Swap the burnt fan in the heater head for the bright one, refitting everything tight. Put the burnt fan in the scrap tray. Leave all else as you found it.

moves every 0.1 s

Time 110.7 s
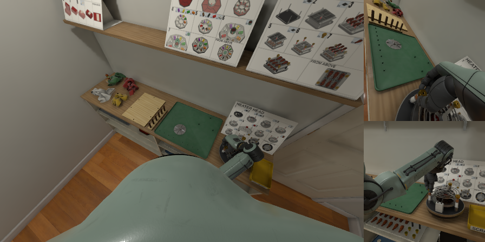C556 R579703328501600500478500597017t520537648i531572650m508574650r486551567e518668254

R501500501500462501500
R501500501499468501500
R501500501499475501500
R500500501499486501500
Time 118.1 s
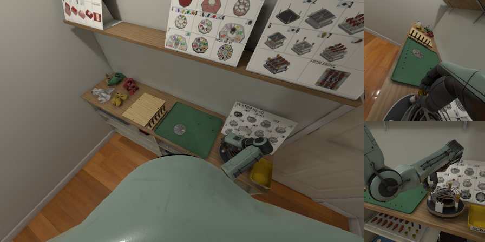C556 R579703329500600501437500578016t520537648i531572650m508573649r486552568e531663262

R500500501499511500500
R500500500500520500500i500501500m500501500
R499500499500529500500t500500499i500501500m500502500
R499500500500536500500t500498500i500503500m500504500
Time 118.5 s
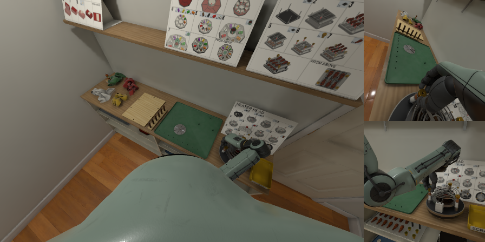C556 R579703328500600500461500592020t520535649i532574650m508575649r486552568e525666258

R499500500500539500500t500495500i499507500m500505500r500498503
R499500500500539500500t500495500m500505500r500497507
R499500500501538499500t500497500i500504500m500503501r500497508
R500501500500536499500r500499507
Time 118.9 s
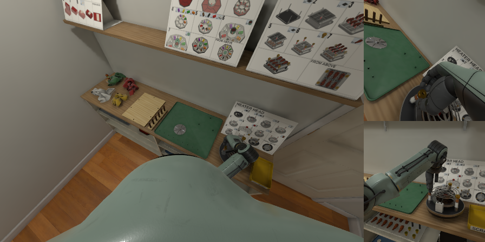C556 R579703329499600500518500598032t520530648i531581650m508580649r487549574e511669250

R500500500500534499500t500501500r500499505
R500500500500532499500
R499500500500531499500r500500502
R499501500500531499500
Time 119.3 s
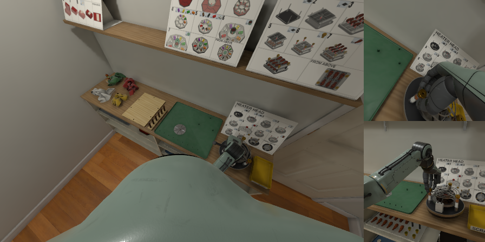C556 R579703329500600500563500578031t520531648i531581650m508581650r487548579e504670246

R500500500500531500500
R500500500500530500500
R500500500500530499500
R500501500499531499500
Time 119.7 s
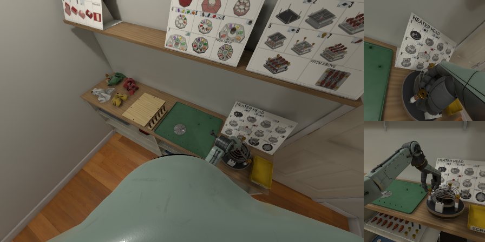C556 R579703328500600501591500541031t520531648i531581650m508581650r486549580e503670246

R500501501499533500500
R500500501500535500500
R500500500499537501500
R500500500499537501500
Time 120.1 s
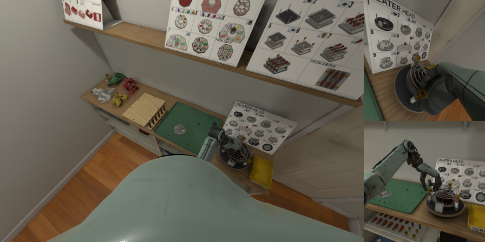C556 R579703328500600501599500489031t520531648i531581650m508581650r486549580e508669255

R500500501499532500500
R499500501499525500500
R499500500499514501500
hold
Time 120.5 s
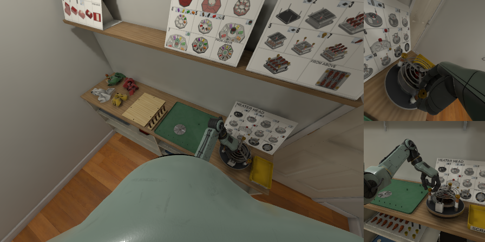C556 R579703328501600500588500453031t520531648i531581650m508581650r486549580e512667264

hold
Rt500501500i500499500m500498500
Rt500504500i500495500m500494500
hold
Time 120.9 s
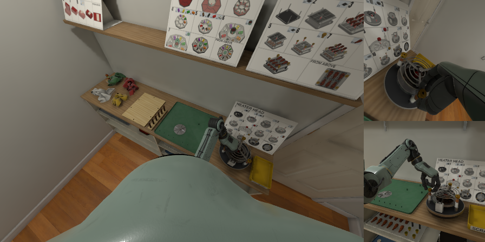C556 R579703329500600500588500453028t520532648i531580650m508579650r486549580e512667265

Rt500504500i500495500m500494500
Rt500504500i500495500m500494500
R500500500500499500500t499500500i500495500m500494500
Rt500498500i499495500m500500499
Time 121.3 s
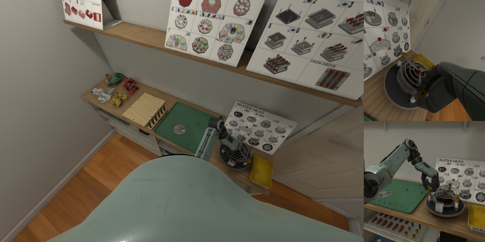C556 R579703329500600500589500453019t520535649i531574650m508573651r486549580e512667265

R500500500500498500500t500504499i499499499m500497498
R499500500500490500500t501511498i499498499m500495498r500500497
R499500500500480500500t501514496i499496498m500493497r500500496
R500500500500471500500t500510498i499496499m500495498
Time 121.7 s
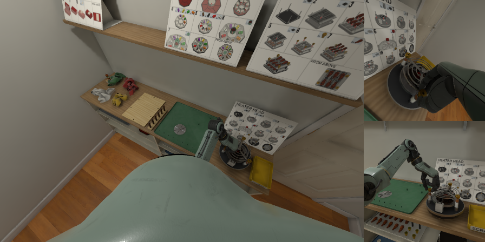C556 R579703328500600499595500468017t520537648i531574650m508572650r486549577e510668260

R500500500501464500500t500510498i499495499m499494498r500500497
R500499500501463500500t500511497i499494498r500500497
R500500500501464500500t500513496i499493498m500493497r500500497
R500500500501466500500r500501497
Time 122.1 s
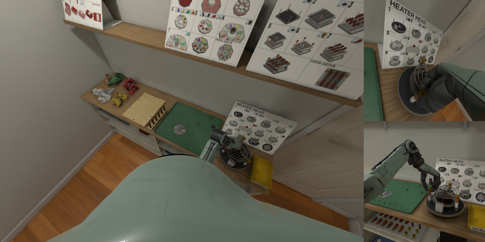C556 R579703329499600499597501522016t521537648i531573650m508571650r487549573e505669249

R500499500501468499500r500501497
R500500500501470499500t499513496r500501497
R500500500500470500500
R500500500500470500500r500501497
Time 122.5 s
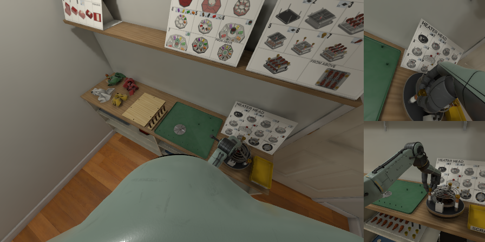C556 R579703329500600500576500565016t521537648i531573650m508571650r486550570e503670245

R500500500500470500500
R500500500500469500500
R500500500500469501500
R500500500500467501500
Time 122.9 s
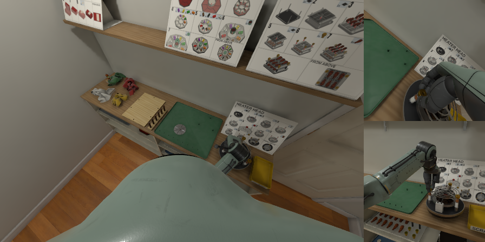C556 R579703329500600500539500592016t520537648i531573650m508572650r486551568e507669248

R500500500500465500500
R500500500500464500500
R500500500500462501500
R500500500500461501500
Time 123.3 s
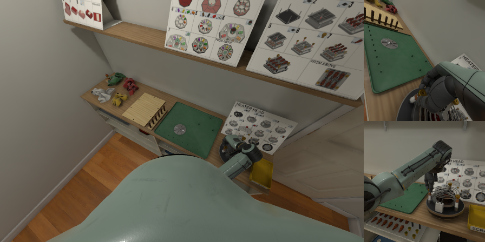C556 R579703329501600500484500599016t520537648i531573650m508572650r486551568e519668254

R500500500499463501500
R500499500499468501500
R500499500499475500500
R500499500499486500500
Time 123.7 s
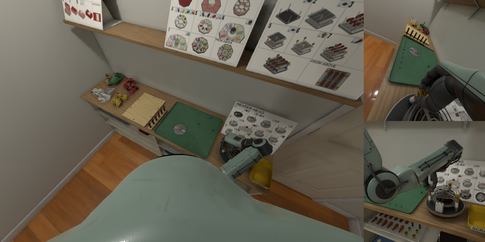C556 R579703328500600501440500580016t520537648i531573650m508572650r486551567e530664261

R499498500
R499497500
R500497500
Rm499494498r500501500
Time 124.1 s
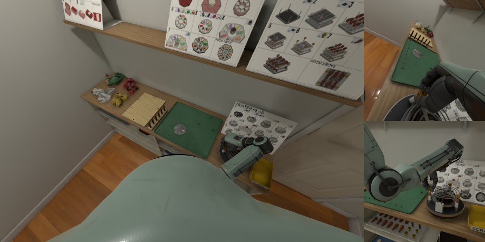C556 R579702329500600500437500578016t520537648i531573650m508572650r486551567e532663263

hold
hold
hold
Rt499510497i499495498m500495498
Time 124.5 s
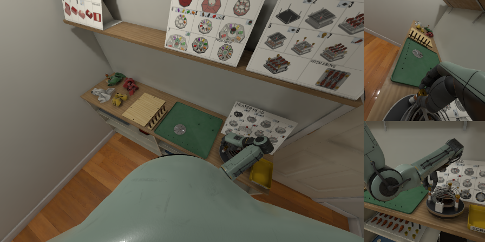C556 R579702329500600500437500578016t520538648i531573650m507572650r486552567e532663263

Rt499508498i499496499m500496499
hold
Rt499508498
R500499500
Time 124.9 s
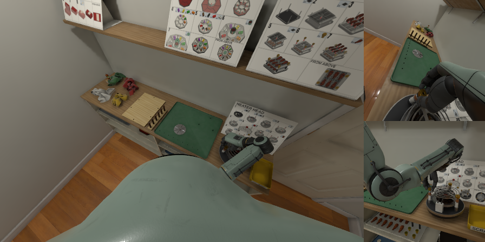C556 R579702329500600500437500578017t519537648i531573650m507572651r486552567e532663263

R499492500
R497484502500502500500
R490482511500508500500
R480486520500515500500
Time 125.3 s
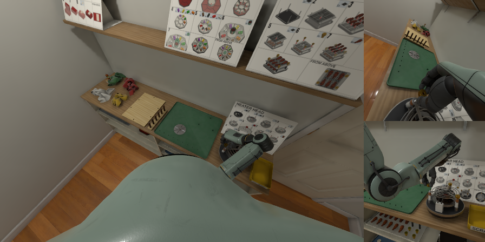C556 R576696332500600500444500583017t519537648i531573650m507572651r486552567e531663263

R471498529500522500500t500509498m500495498
R466511534500526500500t500510497i499494498m500494497
R466523533501525500500t500512497
R468532531501524500500i499493498
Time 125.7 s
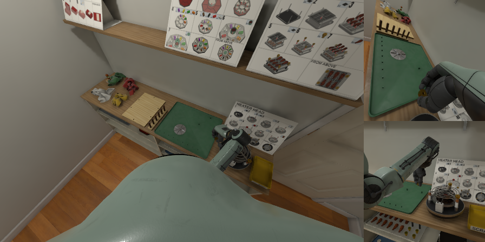C556 R562702346500600499478501597016t519537648i531573650m507572650r486552567e518667259

R470537529501523500500i499494498
R472538529502522499500
R472539528502522499500
R473539526501521499500
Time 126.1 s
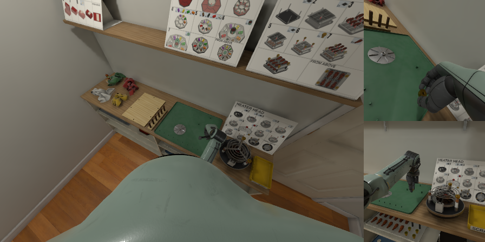C556 R550718358499600499511501599016t519537648i531573650m507572650r486552567e509669255

R479537521501516499500
R486533514502510499500
R493526506501505500500
R498519501501502500500
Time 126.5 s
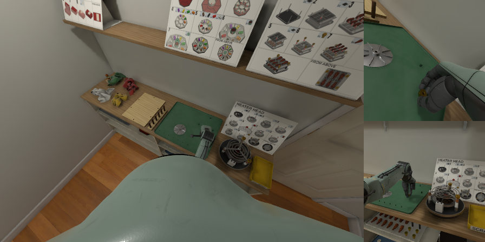C556 R544731364500600499525501597016t519537648i531573650m507572650r486552567e507669255

R500513500
R499510499t500510497i499495498m500495498
R500506500t500508498i499496499m500496499
hold
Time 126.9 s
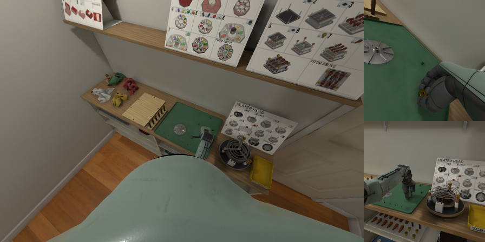C556 R544735364500600500525500597016t519537648i531573650m507572650r486552567e507669255

hold
Rt500509498
Rt500507499i500496499m500497499
Rt500502500i500499500m500499500
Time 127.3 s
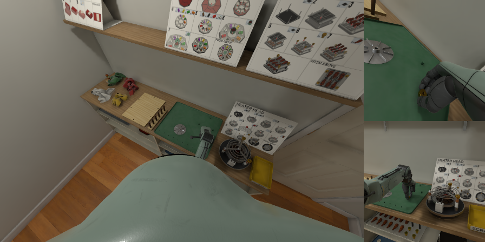C556 R544735364500600500525500597017t519537649i531573650m507572651r486552567e507669255

Rt500499500i500501500m500501500
hold
Ri500501500m500501500
Rt500499500i500501500m500501500
R500498500t500497500i500503500m500503500
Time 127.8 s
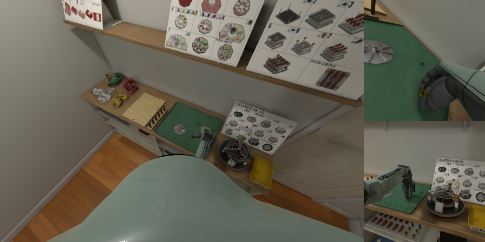C556 R544735364500600500525500597020t519535649i531575650m507574651r486552567e507669255

R500491500t500493500i499508500m500508500r500499503
R501481499500501500500t500494500i500506500m500508499r500499506
R507470498500508500500t501498500r500499506
R515463496500516500500r500499507
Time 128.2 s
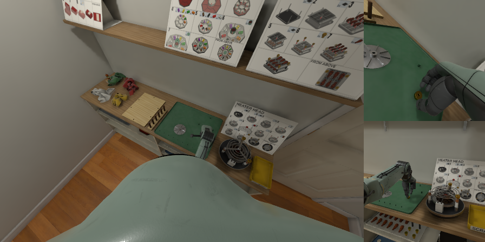C556 R546727363500600501530499595033t519529649i531582650m508582650r487550573e506669254

R524463494499525500500m501500500r500499506
R532467493499532500500r500498505
R536468492499536500500
R538468492499538500500
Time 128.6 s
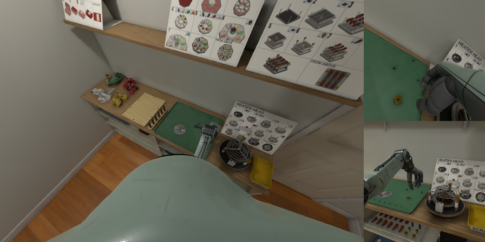C556 R558712360499600500568500573033t520530649i531582650m508582650r487548579e508668257

R538468492499538499500
R537469492499538499500
R537473491499539499500
R538479491499539499500
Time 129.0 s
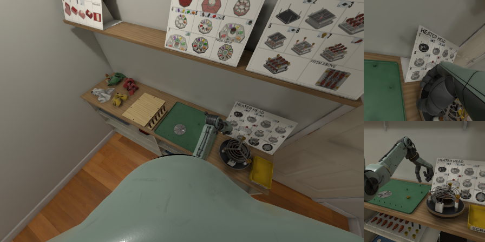C556 R575699356499600501597500524033t520530649i531582650m509582650r487548579e513666269

R538488492499538500500
R538495492499538500500
R538499491499538499500
R538501491499538499500
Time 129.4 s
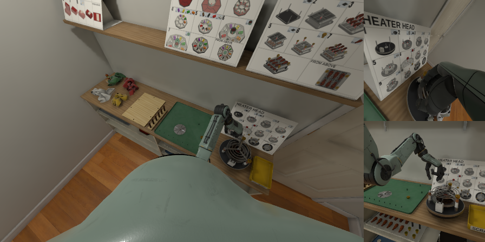C556 R591696352500600501594501467032t520530649i531582650m509582650r487548579e522659284

R536502492499536500500
R534501492499534500500
R531501492499531500500
R527501494499528500500
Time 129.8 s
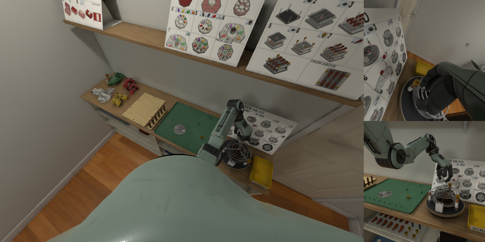C556 R606697349500600500565501424032t520530649i531582650m509582650r487548579e536647297

R524501495499525500500
R520500495500520500500
R515500496500515499500
R508500498500508499500
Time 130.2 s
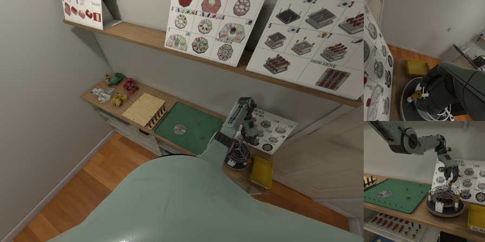C556 R615698347500600500538500408032t520530649i531582650m509582650r487548579e547634305

R502499499500503500500
hold
R500500500
hold
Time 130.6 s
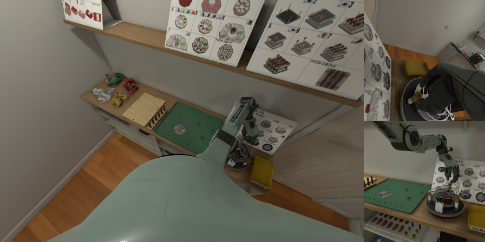C556 R616697347500600500536500407032t520530649i531582650m509582650r487548579e549633306

hold
hold
hold
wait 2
R499500500
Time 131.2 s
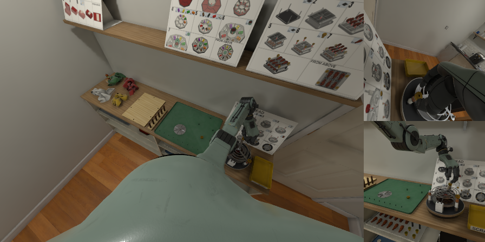C556 R616698347500600500536500407032t520530649i531582650m509582650r487548579e549633306

hold
hold
hold
R500506500
R500512500
